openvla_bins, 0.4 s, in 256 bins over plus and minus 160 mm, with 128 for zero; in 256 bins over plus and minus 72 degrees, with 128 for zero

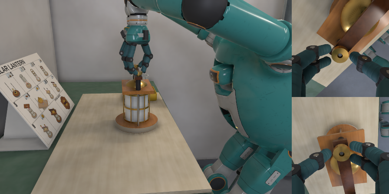R -45 -137 907, -1 95 32, 100 1 0, 29, tips 0 -23 145, 12 23 146, -12 23 146. L -26 -95 777, -1 95 31, 73 -21 65, 29, tips 0 24 145, 12 -22 146, -12 -23 146. Base. Camera 403, 1 -95 -31

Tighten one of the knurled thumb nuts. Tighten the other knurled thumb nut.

128 128 127 129 44 99 62 128 127 129 128 129 128 128 129 129 127 128 128 129 44 100 61 128 128 128 128 127 128 128 128 128 128 128 128
